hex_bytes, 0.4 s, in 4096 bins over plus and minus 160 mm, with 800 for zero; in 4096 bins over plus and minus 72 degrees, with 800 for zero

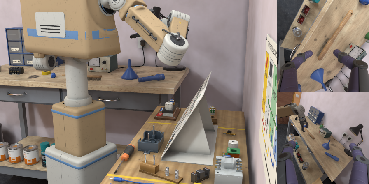R 28 125 1642, -49 14 86, 77 -39 50, 126, tips 0 -74 146, 0 74 147. L -354 358 2008, 3 82 57, -41 -51 76, 49, tips 0 33 146, 0 -32 147. Base. Camera 578, 0 26 97, 100 2 0

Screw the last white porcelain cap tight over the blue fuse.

7FE8048048008008000008008008008008008007FD8028048008008009BB80080080080080080080A82F87D
